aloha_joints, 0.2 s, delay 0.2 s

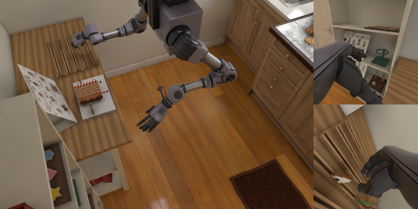R joints -1 29 93 -3 -54 -1, 479 -543 135, 1 -54 -84, 100 2 0, 23, tips 15 28 125, 22 66 125, 5 66 126, -11 40 66, -27 38 59. L joints -52 8 138 -35 -28 90, 297 301 244, 63 -29 -72, -63 -74 -25, 96, tips 15 12 123, 26 -105 124, 5 -106 125, -16 -106 122, -40 -102 103. Torso joints 713. Base. Camera 519 1028 1425, -22 -54 -81, -92 39 -1
[-0.907, 0.138, 2.408, -0.614, -0.489, 1.577, 1.00, 0.015, 0.012, 0.123, 0.026, -0.105, 0.124, 0.005, -0.106, 0.125, -0.016, -0.106, 0.122, -0.040, -0.102, 0.103, -0.022, 0.510, 1.616, -0.056, -0.945, -0.012, 0.24, 0.015, 0.028, 0.125, 0.022, 0.066, 0.125, 0.005, 0.066, 0.126, -0.011, 0.040, 0.066, -0.027, 0.038, 0.059, 0.713, 0.000, 0.000, 0.000]

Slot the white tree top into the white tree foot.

[-0.908, 0.139, 2.407, -0.615, -0.488, 1.578, 1.00, 0.015, 0.012, 0.123, 0.026, -0.105, 0.124, 0.005, -0.106, 0.125, -0.016, -0.106, 0.122, -0.040, -0.102, 0.103, -0.019, 0.489, 1.572, -0.080, -0.900, -0.009, 0.25, 0.015, 0.027, 0.125, 0.022, 0.067, 0.125, 0.005, 0.065, 0.126, -0.011, 0.040, 0.066, -0.027, 0.038, 0.059, 0.713, 0.000, 0.000, 0.000]
